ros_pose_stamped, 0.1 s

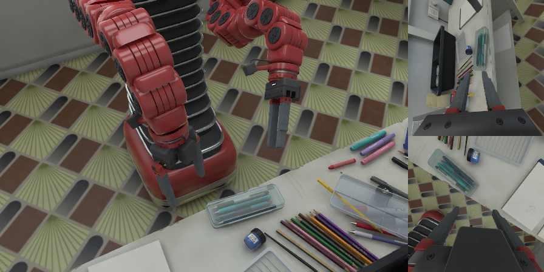R 734 -267 97, 18 9 -98, 45 -89 0, 80. L 723 -44 98, 66 -47 -58, -68 -5 -73, 28. Camera 1131 -426 757, -58 29 -76, 45 89 0
right_pose: {position: {x: 0.7340, y: -0.2674, z: 0.0966}, orientation: {x: -0.968, y: -0.228, z: -0.100, w: 0.022}}
right_gripper: {position: 0.0800}
left_pose: {position: {x: 0.7227, y: -0.0437, z: 0.0978}, orientation: {x: -0.577, y: 0.678, z: -0.441, w: 0.114}}
left_gripper: {position: 0.0280}

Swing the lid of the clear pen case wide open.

right_pose: {position: {x: 0.7430, y: -0.2489, z: 0.0888}, orientation: {x: -0.942, y: -0.323, z: -0.097, w: -0.002}}
left_pose: {position: {x: 0.7205, y: -0.0594, z: 0.0893}, orientation: {x: -0.534, y: 0.703, z: -0.449, w: 0.135}}
